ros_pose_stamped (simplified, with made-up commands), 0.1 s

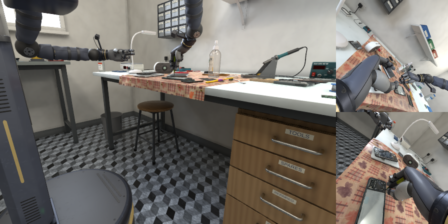R 604 -21 817, 0 16 -99, 16 98 15, 5, tips 15 36 125, 25 57 126, 6 56 125, -10 42 58, -22 41 53. L 470 230 905, 29 -96 0, -96 -29 0, 35, tips 15 -22 124, 24 -72 125, 6 -72 125, -10 -40 66, -22 -39 59. Base. Camera -69 -724 856, 63 72 -29, 75 -66 0
right_pose: {position: {x: 0.6036, y: -0.0215, z: 0.8167}, orientation: {x: -0.078, y: -0.994, z: -0.078, w: 0.004}}
right_gripper: {position: 0.0050}
right_thumb: {thumb_x: 0.0155, thumb_y: 0.0364, thumb_z: 0.1245}
right_index: {index_x: 0.0250, index_y: 0.0569, index_z: 0.1263}
right_middle: {middle_x: 0.0056, middle_y: 0.0561, middle_z: 0.1250}
right_ring: {ring_x: -0.0103, ring_y: 0.0422, ring_z: 0.0584}
right_little: {little_x: -0.0220, little_y: 0.0412, little_z: 0.0531}
left_pose: {position: {x: 0.4703, y: 0.2301, z: 0.9049}, orientation: {x: 0.567, y: -0.422, z: 0.569, w: 0.421}}
left_gripper: {position: 0.0349}
left_thumb: {thumb_x: 0.0154, thumb_y: -0.0221, thumb_z: 0.1241}
left_index: {index_x: 0.0236, index_y: -0.0720, index_z: 0.1252}
left_middle: {middle_x: 0.0060, middle_y: -0.0719, middle_z: 0.1253}
left_ring: {ring_x: -0.0097, ring_y: -0.0399, ring_z: 0.0657}
left_little: {little_x: -0.0216, little_y: -0.0385, little_z: 0.0593}
base: {forward: 0.0000, left: 0.0000, turn_left: 0.000}

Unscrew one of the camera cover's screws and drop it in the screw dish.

right_pose: {position: {x: 0.6031, y: -0.0227, z: 0.8106}, orientation: {x: -0.077, y: -0.994, z: -0.075, w: 0.005}}
right_gripper: {position: 0.0102}
right_thumb: {thumb_x: 0.0155, thumb_y: 0.0334, thumb_z: 0.1245}
right_index: {index_x: 0.0250, index_y: 0.0599, index_z: 0.1263}
right_middle: {middle_x: 0.0056, middle_y: 0.0601, middle_z: 0.1250}
right_ring: {ring_x: -0.0103, ring_y: 0.0422, ring_z: 0.0574}
right_little: {little_x: -0.0219, little_y: 0.0412, little_z: 0.0520}
left_pose: {position: {x: 0.4712, y: 0.2301, z: 0.9044}, orientation: {x: 0.567, y: -0.422, z: 0.568, w: 0.421}}
left_gripper: {position: 0.0346}
left_thumb: {thumb_x: 0.0156, thumb_y: -0.0221, thumb_z: 0.1244}
left_index: {index_x: 0.0236, index_y: -0.0715, index_z: 0.1252}
left_middle: {middle_x: 0.0060, middle_y: -0.0720, middle_z: 0.1253}
left_ring: {ring_x: -0.0098, ring_y: -0.0399, ring_z: 0.0657}
left_little: {little_x: -0.0214, little_y: -0.0390, little_z: 0.0587}
base: {forward: 0.0001, left: 0.0000, turn_left: 0.000}
